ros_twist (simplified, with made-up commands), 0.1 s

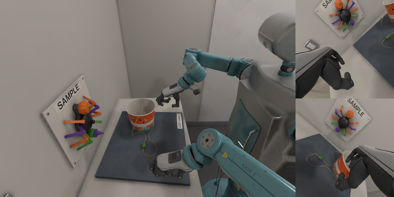R 468 -91 230, 13 1 -99, 99 0 13, 24, tips 16 19 106, 16 74 108, 6 43 74. L 468 249 191, 10 0 -99, -99 0 -10, 18, tips 17 -24 106, 17 -71 108, 6 -44 74. Base. Camera 462 533 686, 14 -83 -54, -99 -12 -7

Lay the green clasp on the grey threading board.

finished: true
